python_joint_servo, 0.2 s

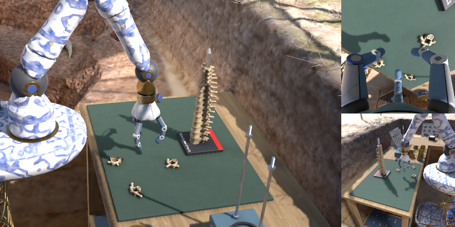R joints -7 27 -9 127 5 26 66, 420 -14 94, 1 -3 -100, 31 -95 3, 66, tips 0 -41 146, 35 20 146, -36 21 147. Torso joints 575. Base. Camera 47 -1475 1110, 25 82 -52, 96 -26 6
arm.servo_j([-0.126, 0.470, -0.162, 2.223, 0.091, 0.447, 1.157])
arm.gripper.move(0.066)
arm.move_thumb(0.000, -0.041, 0.146)
arm.move_index(0.035, 0.020, 0.146)
arm.move_middle(-0.036, 0.021, 0.147)
torso.move(0.575)
base.move(0.000, 0.000, 0.000)

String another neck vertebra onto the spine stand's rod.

arm.servo_j([-0.110, 0.530, -0.153, 2.226, 0.115, 0.385, 1.154])
arm.gripper.move(0.067)
arm.move_thumb(0.000, -0.042, 0.146)
arm.move_index(0.036, 0.021, 0.146)
arm.move_middle(-0.035, 0.021, 0.146)
